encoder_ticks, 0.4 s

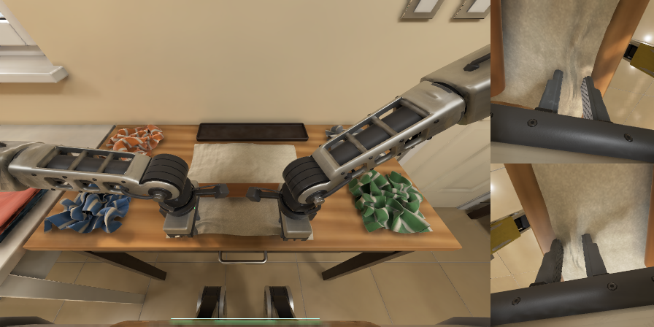R joints 104 23 -132 130 -104 54 15, 277 -99 813, 0 0 -100, 100 1 0, 26. L joints 74 44 -101 131 -113 82 1, 284 131 813, 0 0 -100, -100 -1 0, 26. Torso joints 385. Base. Head 0 50. Camera 117 0 1254, 65 0 -76, 0 -100 0
3231,2315,552,3524,869,2666,2224,26,2888,2548,902,3542,759,2980,2058,26,385,0,0,2048,2048,2614

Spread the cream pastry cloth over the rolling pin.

3228,2317,549,3514,873,2663,2211,17,2888,2547,903,3530,762,2976,2047,17,385,0,0,2048,2050,2612
